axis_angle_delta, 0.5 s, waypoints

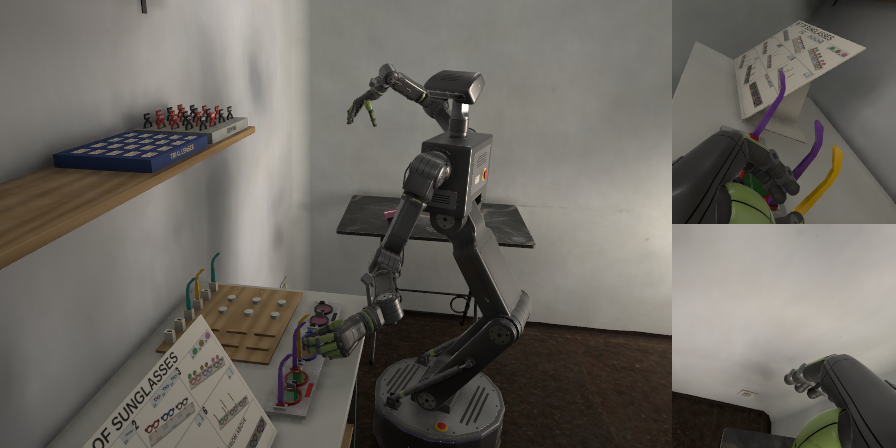R 481 -177 453, 0 0 -100, 100 0 0, 96, tips 15 -12 123, 21 106 124, 4 106 125, -13 107 122, -28 104 102. L 105 798 77, 86 38 -33, 39 -92 -4, 13, tips 15 -33 124, 24 -61 125, 6 -61 125, -10 -41 66, -21 -39 59. Base. Camera -492 1716 782, 47 -81 -34, -86 -50 1

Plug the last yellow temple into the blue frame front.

right position: 0.0 0.0 0.0; rotation: 0.44 0.90 -0.06 0.1
left position: 1.3 -3.6 0.8; rotation: -0.32 -0.28 -0.91 0.5; gripper: 2.1; thumb: 0.0 0.4 0.0; index: 0.0 -0.4 0.0; middle: 0.0 -0.4 0.0; ring: 0.0 0.1 0.0; little: 0.0 0.0 0.0
base: 0.0 0.0 0.0
